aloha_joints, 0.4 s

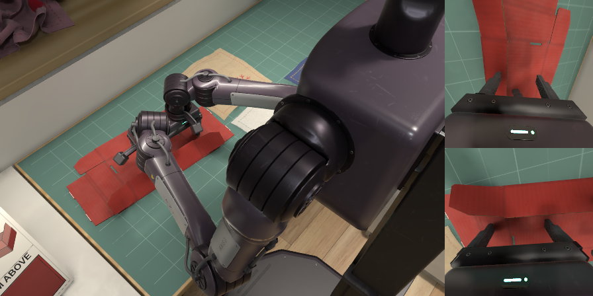R joints 22 -8 -24 63 -19 -84 51, 508 -7 15, 2 0 -100, 12 99 0, 110. L joints 5 9 -18 93 -23 -74 -55, 512 122 54, 34 -4 -94, 93 -12 34, 76. Torso joints 820. Base. Camera -75 503 979, 39 -47 -79, -74 -67 3
[0.088, 0.161, -0.320, 1.620, -0.396, -1.295, -0.952, 0.69, 0.376, -0.131, -0.425, 1.096, -0.331, -1.471, 0.896, 1.00, 0.820, 0.000, 0.000, 0.000]

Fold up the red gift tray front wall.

[0.072, 0.170, -0.318, 1.646, -0.395, -1.293, -0.947, 0.68, 0.368, -0.129, -0.424, 1.045, -0.333, -1.424, 0.886, 1.00, 0.818, 0.000, 0.000, 0.000]
